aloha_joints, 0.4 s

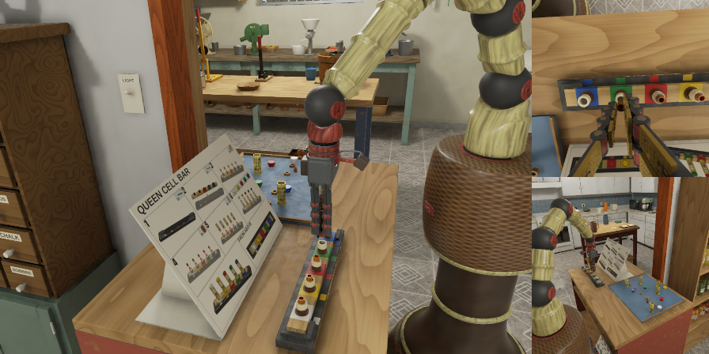R joints -29 28 24 80 0 48 50, 598 309 108, 0 0 -100, 36 93 -1, 10. Torso joints 263. Base. Camera 750 1093 595, -3 -91 -42, -100 5 -4
[-0.498, 0.491, 0.415, 1.402, -0.002, 0.833, 0.869, 0.07, 0.263, 0.000, 0.000, 0.000]

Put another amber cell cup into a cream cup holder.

[-0.500, 0.502, 0.423, 1.401, -0.003, 0.815, 0.871, 0.05, 0.263, 0.000, 0.000, 0.000]
